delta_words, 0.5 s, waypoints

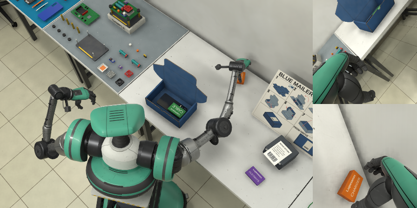R 357 1640 1086, 26 96 -8, 23 2 97, 87, tips 15 -5 124, 21 97 125, 4 98 125, -12 98 122, -28 98 105. L -481 1573 880, 0 100 0, -90 0 -44, 50, tips 15 -14 125, 21 -79 126, 4 -79 125, -13 -80 121, -28 -82 109. Base. Camera 1699, -6 87 48, 100 7 0

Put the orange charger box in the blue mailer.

R down 44 cw 1 close 1t500500500i500500500m500500500r500500500l500499500 L left 1 close 1t500500500i500500499m500500499l500500500 B500500500
